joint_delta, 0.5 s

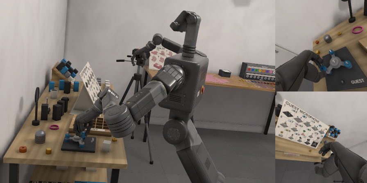R joints 92 89 -73 109 87 -71 14, 417 -442 313, 0 1 -100, 99 11 0, 45, tips 15 17 124, 24 77 125, 6 77 126, -10 41 66, -21 39 60. L joints 28 65 -50 132 24 -97 97, 359 321 83, 0 0 -100, -75 -66 0, 13, tips 15 -31 124, 24 -59 125, 7 -58 125, -10 -43 56, -22 -42 51. Torso joints 333. Base. Camera -297 1441 690, 33 -90 -27, -92 -38 14

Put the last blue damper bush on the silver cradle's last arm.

R500500500500500500500501i500500500r500500500l500500500 L491496494492487509503487t501482494i498509497m499509496r500501500l500500500 B500500500
